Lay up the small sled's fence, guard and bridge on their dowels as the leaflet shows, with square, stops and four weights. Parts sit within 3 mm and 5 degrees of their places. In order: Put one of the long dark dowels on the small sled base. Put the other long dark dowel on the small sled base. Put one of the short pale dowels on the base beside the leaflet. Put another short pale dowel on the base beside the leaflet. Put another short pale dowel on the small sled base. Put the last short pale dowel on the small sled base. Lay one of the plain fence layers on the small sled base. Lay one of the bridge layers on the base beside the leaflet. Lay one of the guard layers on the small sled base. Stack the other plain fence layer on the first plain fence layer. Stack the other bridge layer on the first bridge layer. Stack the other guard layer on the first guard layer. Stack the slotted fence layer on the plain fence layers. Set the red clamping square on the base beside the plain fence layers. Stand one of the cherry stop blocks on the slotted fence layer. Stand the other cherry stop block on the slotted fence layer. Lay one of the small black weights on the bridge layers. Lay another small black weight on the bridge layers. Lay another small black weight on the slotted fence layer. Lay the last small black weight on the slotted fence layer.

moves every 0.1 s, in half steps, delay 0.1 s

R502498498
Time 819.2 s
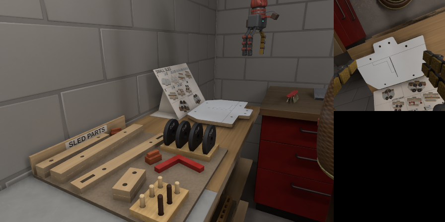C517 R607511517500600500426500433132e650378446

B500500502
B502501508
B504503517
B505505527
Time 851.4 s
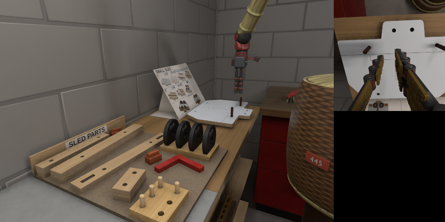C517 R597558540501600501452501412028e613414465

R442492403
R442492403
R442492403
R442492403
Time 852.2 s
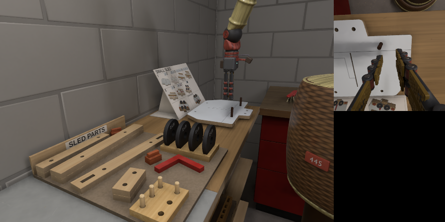C517 R571556498501600501452501412029e599401445

R444492405
R444492405
R444492405
R444492405
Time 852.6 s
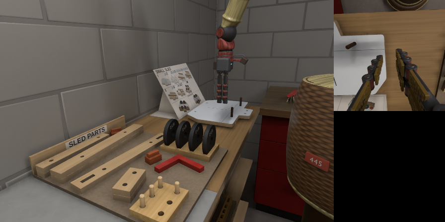C517 R561555481501600501452501412029e593397434

R442492405498502502500
R444494403
R444492403
R444492403
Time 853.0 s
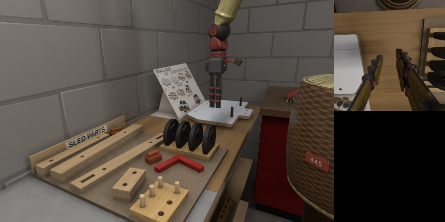C517 R549554461501600501451501413029e587395423

R442492405
R444492405
R444492403
R442492403
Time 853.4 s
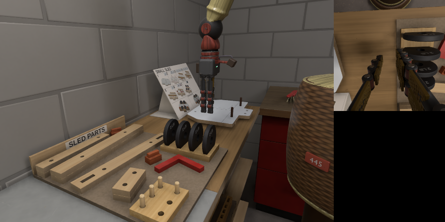C517 R537553442501600501451501413029e581393413

R442492403
R442492403
R444492403
R444492403
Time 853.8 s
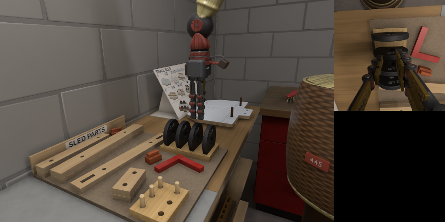C517 R525552422501600501451502413029e575394402

R442492405
R442490405
R442492403
R442492403
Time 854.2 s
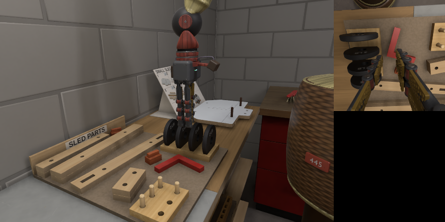C517 R513551403501600501451502413029e570395392

R442492403
R442494403
R444500405
R451528417
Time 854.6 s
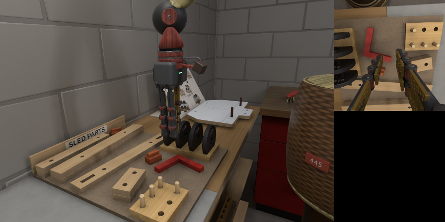C517 R501550383501600501451501413029e564398382

R460552432
R474564457
R487558481
R498536496
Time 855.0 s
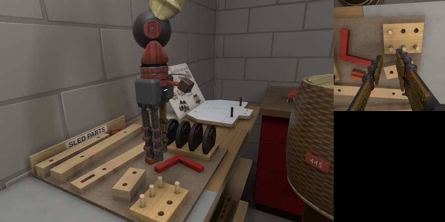C517 R493562370501600501451502413029e555408376

hold
hold
hold
hold
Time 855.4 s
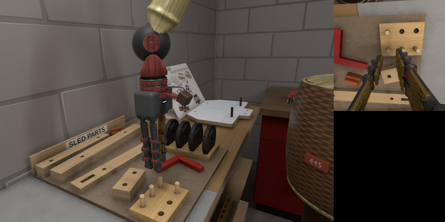C517 R494564370501600500451501413029e554409376

hold
R502500502
R502500504
hold
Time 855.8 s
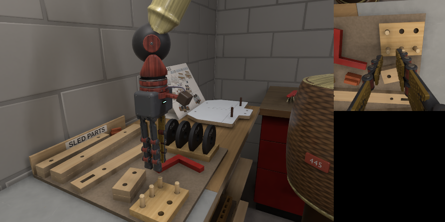C517 R494565370501600500451501413029e554410376

hold
hold
R506516500
R508536500
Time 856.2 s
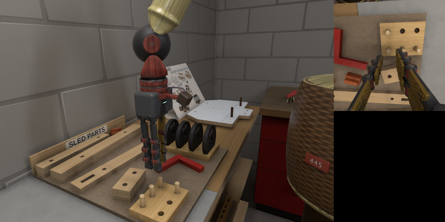C517 R494566371500600500451500413029e553410376

R510548501
R502542500
R504536500
R504530500
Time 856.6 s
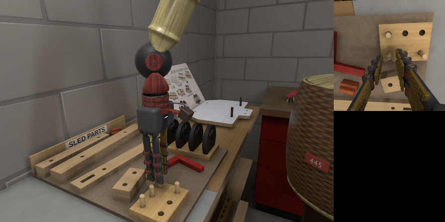C517 R494575371501600500451501413029e549417376

R504516502
hold
R502496500
hold
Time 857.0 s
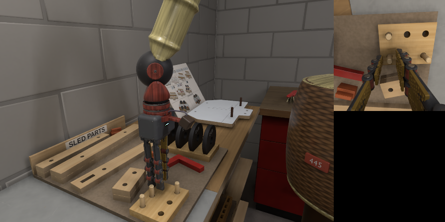C517 R495578371501600500451500413029e548418376

hold
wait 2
R502494500
hold
hold
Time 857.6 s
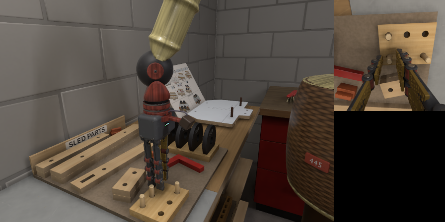C517 R495578371500600500451500413029e548418376

hold
R502498500500500500471
hold
hold
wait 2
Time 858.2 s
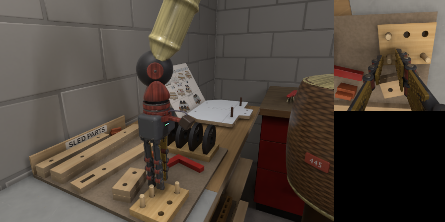C517 R495578371501600500451501413020e548418376

hold
hold
hold
hold
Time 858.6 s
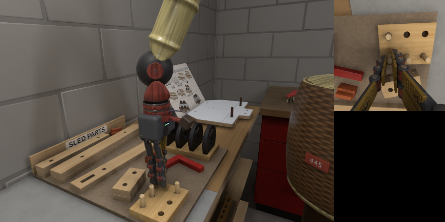C517 R495578371501600500451501413009e548418376

hold
hold
hold
R502472500
R502444502
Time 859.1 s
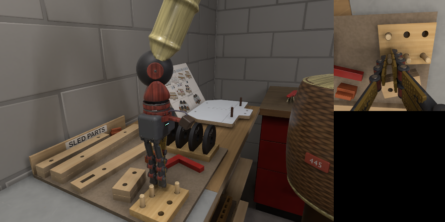C517 R495577371501600500451501413009e549417376

R502412504
R509398510
R509390522
R514394539
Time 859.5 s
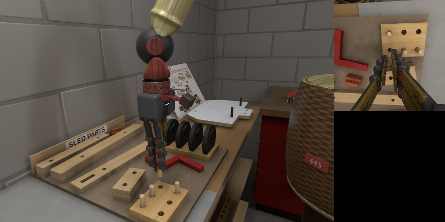C517 R495557373500600500451500413009e558404378

R522410563
R527430583
R532454596
R534474606
